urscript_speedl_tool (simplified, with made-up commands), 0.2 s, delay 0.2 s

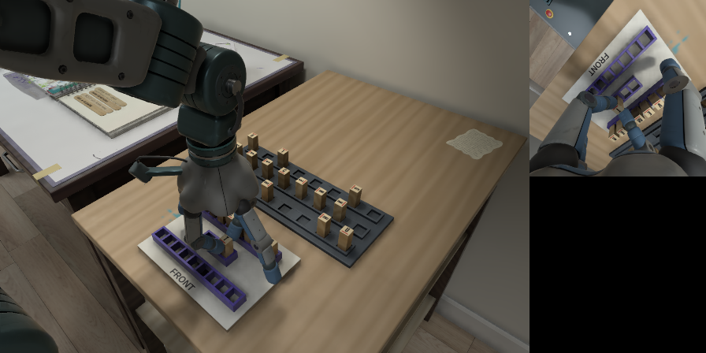R -72 441 376, -1 100 0, 68 1 74, 11, tips 0 -15 157, 98 0 156, 0 15 157, -98 0 155. Base. Camera 499, -2 65 76, 100 3 0

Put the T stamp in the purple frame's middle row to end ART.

speedl(in_tool([0.000, 0.000, 0.000, 0.00, 0.00, 0.00]), a=5)
rq_move(239)
set_thumb([0.000, -0.047, 0.021])
set_index([0.000, 0.000, 0.000])
set_middle([0.000, 0.077, 0.039])
set_ring([0.000, 0.000, 0.000])
set_base([0.000, 0.000, 0.00])
